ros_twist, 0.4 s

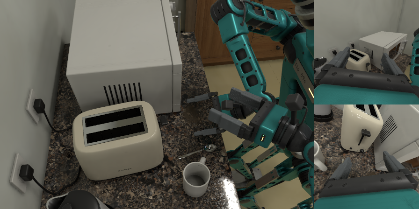R 435 38 1058, 85 -21 -47, 11 -82 56, 94. L 401 160 1278, 74 -67 -7, -66 -70 -26, 94. Camera 571 535 1806, -2 -60 -80, -99 9 -4

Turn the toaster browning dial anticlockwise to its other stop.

finished: true
